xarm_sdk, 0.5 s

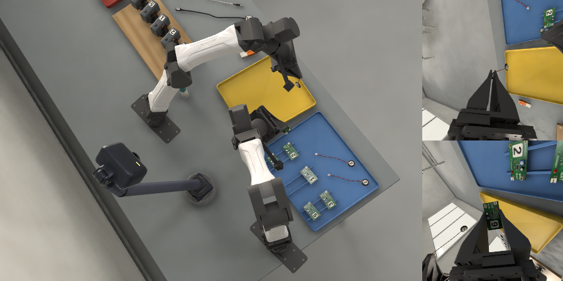R 321 -59 91, 73 6 -68, -67 20 -71, 29. L 437 -14 252, 36 -37 -86, -72 47 -51, 5. Camera -77 -453 1834, 11 29 -95, 72 -68 -12
right.set_servo_cartesian([321.3, -58.9, 90.9, -133.5, 11.0, -95.4])
right.set_gripper_position(328)
left.set_servo_cartesian([436.8, -13.8, 251.5, -149.5, -5.8, -126.7])
left.set_gripper_position(55)

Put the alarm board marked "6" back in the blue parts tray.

right.set_servo_cartesian([303.2, -99.9, 80.7, -155.7, 28.1, -134.7])
right.set_gripper_position(215)
left.set_gripper_position(0)
